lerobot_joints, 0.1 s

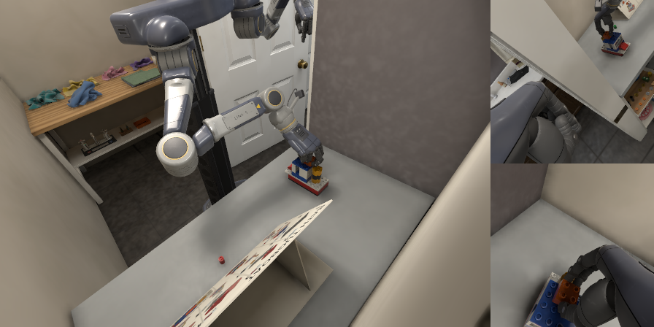R joints 51 63 -98 113 27 -77 85, 479 -133 120, 5 19 -98, 96 -26 0, 25, tips 15 25 124, 23 65 125, 6 65 125, -10 43 56, -22 42 51. L joints 99 77 -43 123 116 -100 -10, 282 301 349, 1 0 -100, -77 64 0, 0, tips 21 -44 80, 17 -48 125, 6 -43 75, -10 -41 66, -23 -38 59. Torso joints 655. Base. Camera 649 -700 651, -45 58 -67, 85 51 -13
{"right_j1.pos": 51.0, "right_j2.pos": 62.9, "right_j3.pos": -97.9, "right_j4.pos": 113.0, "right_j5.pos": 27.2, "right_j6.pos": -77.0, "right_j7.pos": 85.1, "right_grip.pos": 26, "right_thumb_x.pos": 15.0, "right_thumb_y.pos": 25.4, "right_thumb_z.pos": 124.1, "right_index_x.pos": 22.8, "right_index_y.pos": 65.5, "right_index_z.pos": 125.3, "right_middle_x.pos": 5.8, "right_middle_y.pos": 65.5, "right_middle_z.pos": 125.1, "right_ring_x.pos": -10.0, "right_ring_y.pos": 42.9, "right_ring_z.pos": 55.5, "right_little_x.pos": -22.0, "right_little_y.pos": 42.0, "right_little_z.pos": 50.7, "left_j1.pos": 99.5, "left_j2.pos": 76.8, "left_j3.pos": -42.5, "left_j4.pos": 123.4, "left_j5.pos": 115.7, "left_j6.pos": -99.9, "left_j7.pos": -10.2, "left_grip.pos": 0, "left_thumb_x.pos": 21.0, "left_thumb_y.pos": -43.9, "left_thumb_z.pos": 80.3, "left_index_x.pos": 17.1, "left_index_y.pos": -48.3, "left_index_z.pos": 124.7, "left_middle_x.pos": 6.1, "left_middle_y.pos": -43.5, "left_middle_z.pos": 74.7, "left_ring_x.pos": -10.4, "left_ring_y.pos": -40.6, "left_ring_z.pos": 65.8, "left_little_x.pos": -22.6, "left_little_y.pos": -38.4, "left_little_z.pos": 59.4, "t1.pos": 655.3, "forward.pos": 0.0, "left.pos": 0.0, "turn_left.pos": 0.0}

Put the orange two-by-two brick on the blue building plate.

{"right_j1.pos": 50.6, "right_j2.pos": 62.8, "right_j3.pos": -97.6, "right_j4.pos": 113.0, "right_j5.pos": 27.1, "right_j6.pos": -77.7, "right_j7.pos": 85.5, "right_grip.pos": 11, "right_thumb_x.pos": 18.7, "right_thumb_y.pos": 64.3, "right_thumb_z.pos": 107.1, "right_index_x.pos": 20.5, "right_index_y.pos": 44.5, "right_index_z.pos": 117.5, "right_middle_x.pos": 5.7, "right_middle_y.pos": 45.7, "right_middle_z.pos": 116.1, "right_ring_x.pos": -10.2, "right_ring_y.pos": 42.7, "right_ring_z.pos": 55.6, "right_little_x.pos": -21.6, "right_little_y.pos": 42.0, "right_little_z.pos": 50.7, "left_j1.pos": 99.5, "left_j2.pos": 76.8, "left_j3.pos": -42.5, "left_j4.pos": 123.4, "left_j5.pos": 115.7, "left_j6.pos": -99.9, "left_j7.pos": -10.2, "left_grip.pos": 0, "left_thumb_x.pos": 21.8, "left_thumb_y.pos": -44.7, "left_thumb_z.pos": 80.7, "left_index_x.pos": 16.9, "left_index_y.pos": -48.3, "left_index_z.pos": 125.0, "left_middle_x.pos": 6.0, "left_middle_y.pos": -43.2, "left_middle_z.pos": 74.8, "left_ring_x.pos": -10.4, "left_ring_y.pos": -40.4, "left_ring_z.pos": 66.1, "left_little_x.pos": -22.5, "left_little_y.pos": -38.4, "left_little_z.pos": 59.3, "t1.pos": 655.3, "forward.pos": 0.1, "left.pos": 0.1, "turn_left.pos": 0.0}
